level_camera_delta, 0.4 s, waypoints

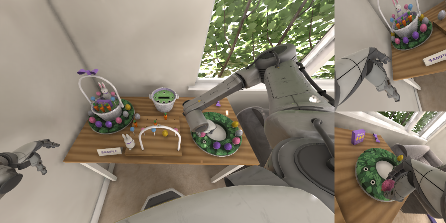R 213 597 350, -1 100 0, 88 1 47, 32, tips 14 26 134, 26 74 135, 7 74 135, -11 46 64. L -542 537 185, 0 100 0, 30 0 -96, 104, tips 9 10 133, 25 -112 135, 6 -113 135, -11 -113 131. Base. Head -17 49. Camera 722, 0 75 66, 100 0 0

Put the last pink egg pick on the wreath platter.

R532516484500502499486t500505500i499497500m500498499r500500500 L500500500500500500500 B500500500 E501500
